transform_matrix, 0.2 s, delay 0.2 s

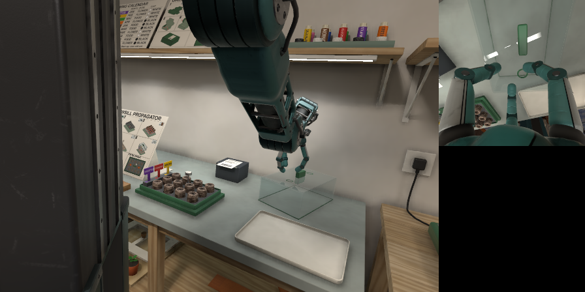R 436 516 143, 7 8 -99, -3 -100 -8, 46, tips 0 -31 152, 27 16 152, -27 16 152. Base. Camera 14 -319 421, 17 96 -24, 98 -16 7
matrix: 0.997 -0.034 0.074 0.436 -0.040 -0.996 0.081 0.516 0.071 -0.084 -0.994 0.143; gripper: 0.046; thumb: 0.000 -0.031 0.152; index: 0.027 0.016 0.152; middle: -0.027 0.016 0.152
base: 0.000 0.000 0.000

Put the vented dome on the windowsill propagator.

matrix: 0.935 -0.335 0.115 0.475 -0.345 -0.935 0.083 0.530 0.079 -0.118 -0.990 0.146
